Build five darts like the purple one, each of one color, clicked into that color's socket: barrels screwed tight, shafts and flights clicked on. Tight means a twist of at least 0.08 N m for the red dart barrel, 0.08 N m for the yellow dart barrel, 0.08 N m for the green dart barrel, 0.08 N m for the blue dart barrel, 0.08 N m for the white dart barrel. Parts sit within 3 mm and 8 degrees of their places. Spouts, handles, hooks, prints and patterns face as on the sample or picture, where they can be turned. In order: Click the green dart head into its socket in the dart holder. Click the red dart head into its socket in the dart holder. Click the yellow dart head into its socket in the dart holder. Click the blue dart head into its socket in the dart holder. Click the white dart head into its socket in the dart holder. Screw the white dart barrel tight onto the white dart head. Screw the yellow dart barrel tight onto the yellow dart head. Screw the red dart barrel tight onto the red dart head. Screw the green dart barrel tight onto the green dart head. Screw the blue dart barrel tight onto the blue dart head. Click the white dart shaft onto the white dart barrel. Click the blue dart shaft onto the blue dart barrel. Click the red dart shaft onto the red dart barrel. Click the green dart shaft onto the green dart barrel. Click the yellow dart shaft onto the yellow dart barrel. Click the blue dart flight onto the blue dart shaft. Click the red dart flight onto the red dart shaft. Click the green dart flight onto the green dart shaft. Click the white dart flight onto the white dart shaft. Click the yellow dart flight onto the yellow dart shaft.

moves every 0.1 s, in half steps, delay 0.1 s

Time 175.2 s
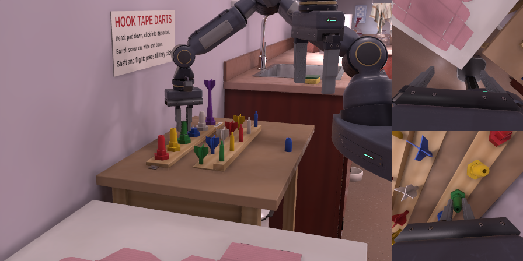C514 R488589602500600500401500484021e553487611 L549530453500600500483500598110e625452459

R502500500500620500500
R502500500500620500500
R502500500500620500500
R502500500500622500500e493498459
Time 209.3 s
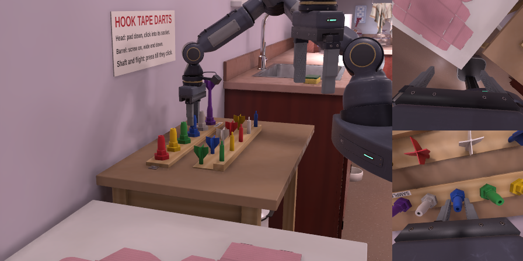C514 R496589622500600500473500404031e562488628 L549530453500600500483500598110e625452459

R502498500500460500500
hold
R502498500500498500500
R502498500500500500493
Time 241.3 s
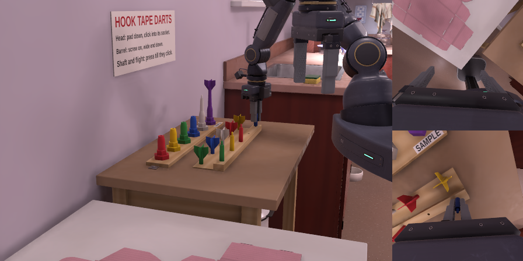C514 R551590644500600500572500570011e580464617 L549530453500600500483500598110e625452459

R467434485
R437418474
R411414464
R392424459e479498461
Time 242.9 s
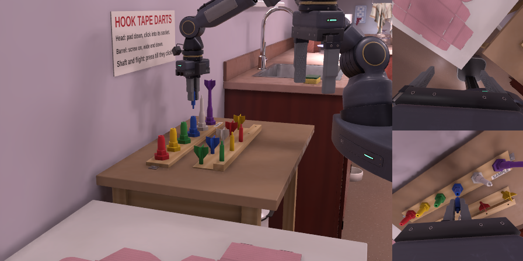C514 R496568622500600500572500570011e561473599 L549530453500600500483500598110e625452459

R502512500
R502526500
R502530502
R502524502
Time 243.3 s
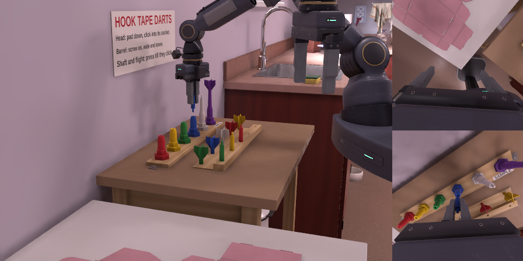C514 R496573622500600500572500570011e559475599 L549530453500600500483500598110e625452459

R502520500
R502516498
R502508500
R502502500
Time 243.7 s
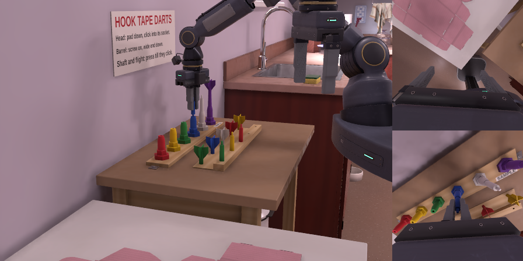C514 R496577622500600500572500570011e558476599 L549530453500600500483500598110e625452459

hold
hold
R502506500
R502514500
R502518500
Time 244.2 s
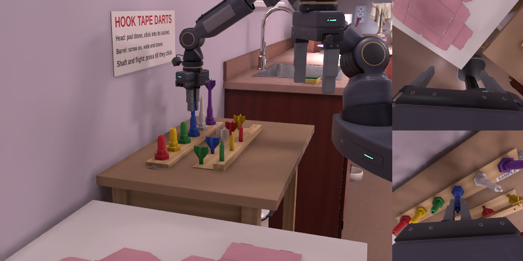C514 R496578622500600500572500570011e558477600 L549530453500600500483500598110e625452459

R502522500
R502530502
R502536502
hold
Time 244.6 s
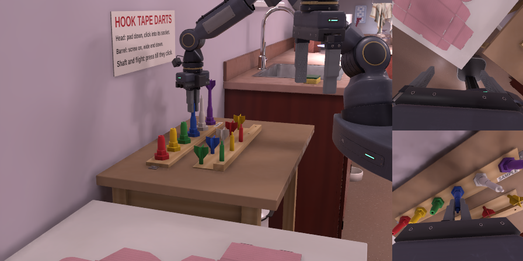C514 R496578622500600500572500570011e557477600 L549530453500600500483500599110e625452459

R502536502
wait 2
R502516502
R502498502
R502494500
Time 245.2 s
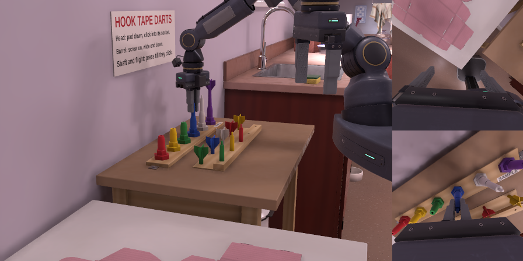C514 R496578622500600500572500570011e557477600 L549530453500600500483500598110e625453459

hold
hold
hold
R502494500500500502519
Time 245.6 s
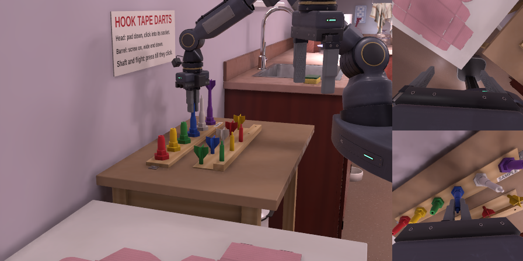C514 R496578622500600500572500570011e558477600 L549530453500600500483500598110e625453459

hold
R502494500500500500500
hold
hold
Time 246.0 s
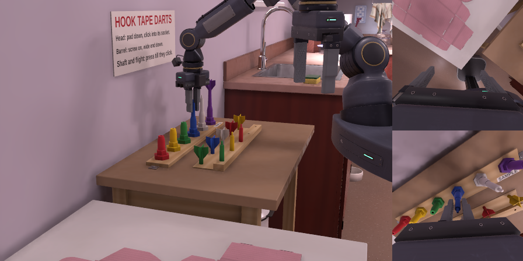C514 R496578622500600500572500570027e558476600 L549530453500600500483500598110e625452459

hold
R502496500
R502478500
R502460500
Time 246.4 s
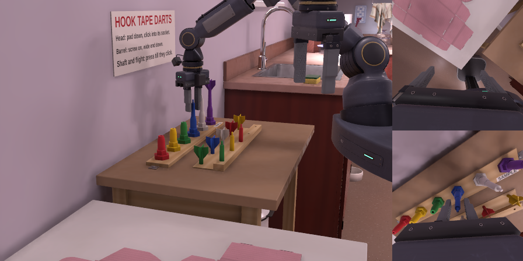C514 R496576622500600500572500570030e558476600 L549530453500600500483500598110e625452459

R502448500500494500500
R504446499500486500500
R513466494500478500500
R528494483500474500500
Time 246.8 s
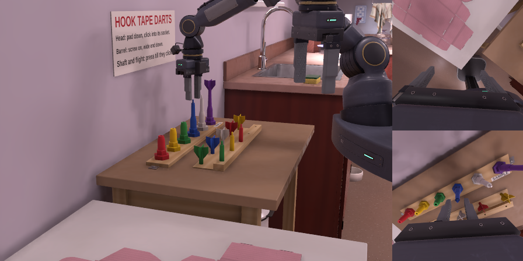C514 R497566622500600500565500576030e563471600 L549530453500600500483500598110e625452459

R553516463500472500500
R578526447500472500500
R599538435500470500500
R604542430500472500500
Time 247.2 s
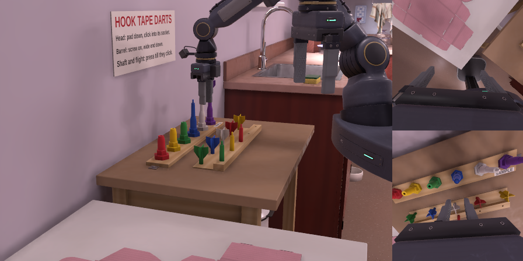C514 R512572612500600500547500588030e571464599 L549530453500600500483500598110e625452459

R600540431500472500500
R595534436500474500500
R574524454500480500500
R548514470500486498500
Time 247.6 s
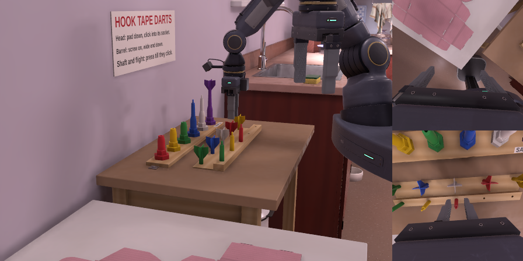C514 R530580598499600500530500595030e579459597 L549530453500600500483500598110e625452459

R522506486
hold
hold
hold
R500524502
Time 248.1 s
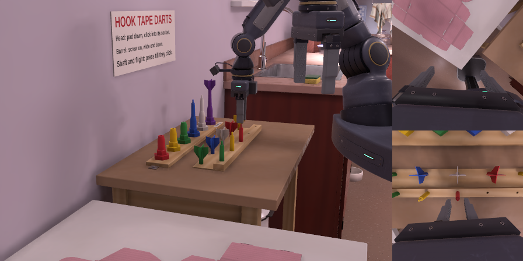C514 R533580597500600500528500596030e579459597 L549530453500600500483500598110e625452459

R500548502
R502558502
R502550502500500502470
R502530500
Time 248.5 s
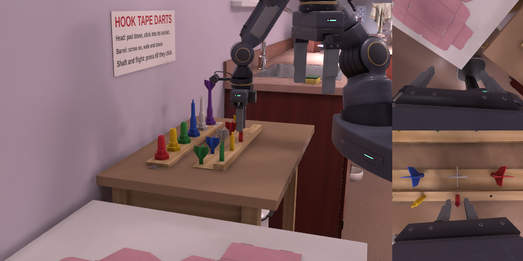C514 R533589597501600500528499596030e573463596 L549530453500600500483500598110e625452459

R502512500
hold
hold
hold
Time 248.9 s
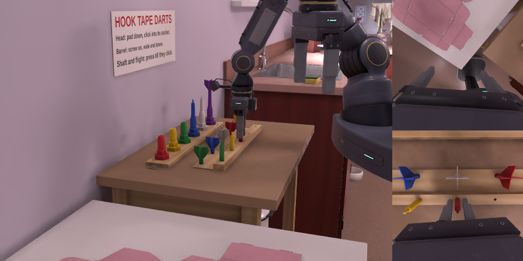C514 R533593597500600500528500596013e569465595 L549530453500600500483500598110e625452459

hold
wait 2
R502494500
R500486500
R498472498
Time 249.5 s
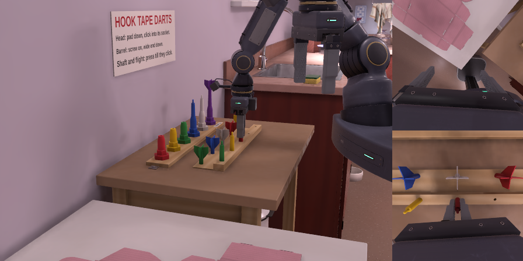C514 R533592597500600500528500596011e570464595 L549530453500600500483500598110e625452459

R489458494
R464442479
R437434464
R412434447
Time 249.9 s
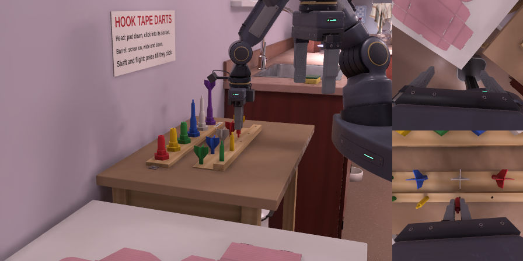C514 R529584595500600500528500596011e574461595 L549530453500600500483500598110e625452459

R399440439
R390448435e456528452
R388462435e445540450
R390478437e438554453
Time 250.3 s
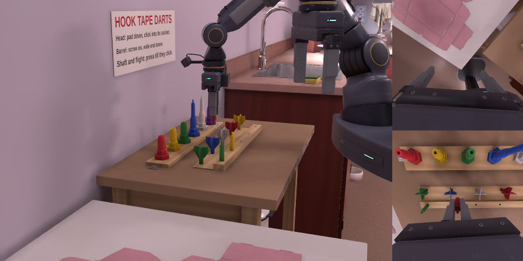C514 R508571583500600501528499596011e569464587 L549530453500600500483500598110e625452459

R388488435
R393496438
R402498445
R428498459498500502500
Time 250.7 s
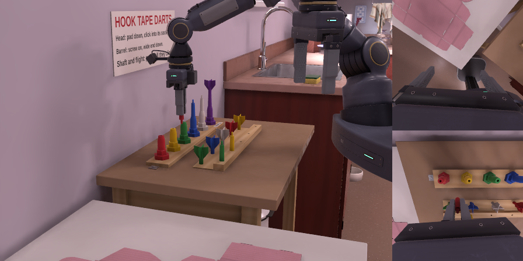C514 R482569568501600501528499596011e552482575 L549530453500600500483500598110e625452459

R455498475
R478498489
hold
hold
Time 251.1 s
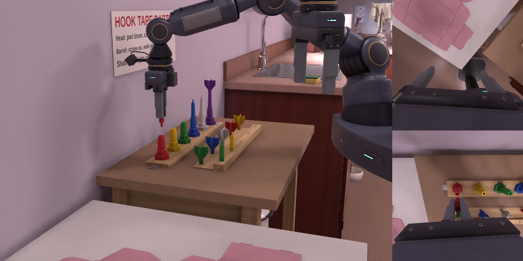C514 R473569563500600500528500596011e548489573 L549530453500600500483500599110e625452459

hold
R502512500
R502526500
R502528502
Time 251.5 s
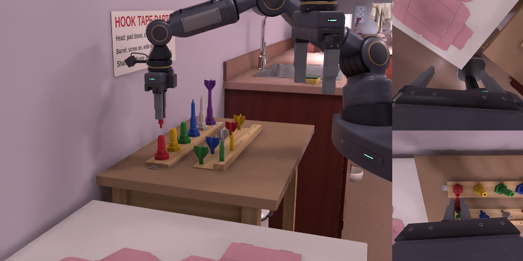C514 R473571563500600500528500596011e548489573 L549530453500600500483500598110e625452459

R502522502
R502520502
R502518502
R502510502
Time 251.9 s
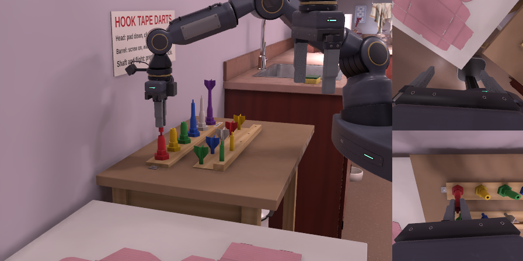C514 R473576563500600500528500596011e547491573 L549530453500600500483500598110e625452459

hold
hold
R502506500
R502514500
R502520502
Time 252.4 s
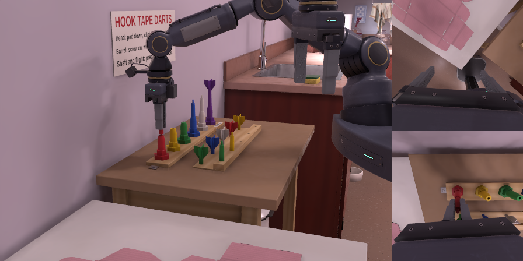C514 R473578563500600500528500596011e546492573 L549530453500600500483500598110e625452459

R502522502
R502530502
R502534502
R504536501
